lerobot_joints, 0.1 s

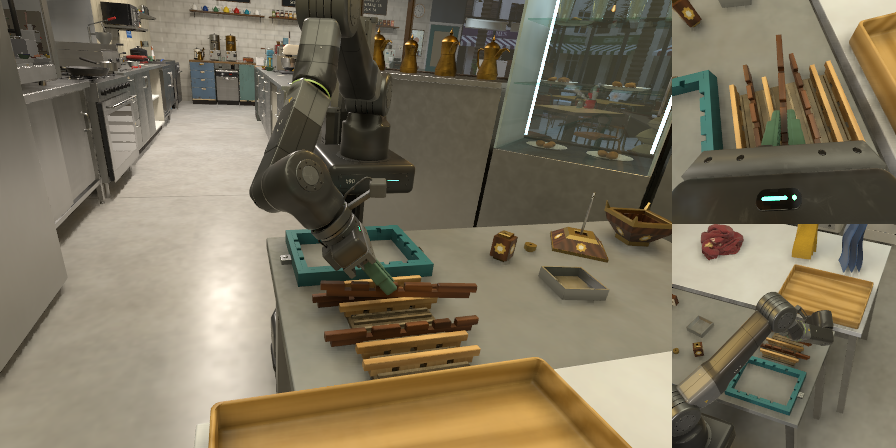R joints 31 73 60 -139 -70 47, 675 -150 60, 12 66 -75, 98 -18 0, 9. Torso joints 481. Base. Camera 1187 -381 396, -89 24 -39, 24 97 6
{"j1.pos": 31.0, "j2.pos": 72.5, "j3.pos": 60.2, "j4.pos": -138.7, "j5.pos": -70.5, "j6.pos": 46.7, "grip.pos": 8, "t1.pos": 480.8, "forward.pos": 0.0, "left.pos": 0.0, "turn_left.pos": 0.0}

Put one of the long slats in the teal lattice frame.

{"j1.pos": 31.5, "j2.pos": 68.7, "j3.pos": 70.2, "j4.pos": -132.3, "j5.pos": -61.8, "j6.pos": 46.9, "grip.pos": 0, "t1.pos": 480.8, "forward.pos": -0.1, "left.pos": 0.0, "turn_left.pos": 0.0}
